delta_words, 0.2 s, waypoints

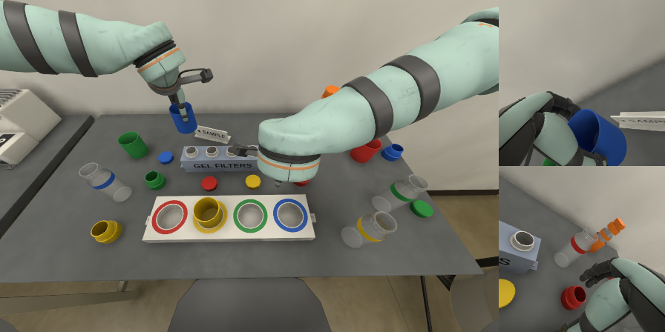R 90 330 227, 0 100 -1, 54 1 84, 73, tips 13 -4 104, 18 82 105, 3 82 105. L -187 286 392, 0 100 0, 49 1 -87, 53, tips 13 -6 104, 18 -72 105, 3 -72 105. Base. Head 0 43. Camera 439, 0 81 58, 100 0 0

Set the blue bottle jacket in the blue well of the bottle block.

R right 51 down 1 away 23 cw 7 tipright 1t500500500m500500500 L right 41 down 1 near 34 tipnear 1 cw 6 close 15t502479498i499515499m500507499 B500500500
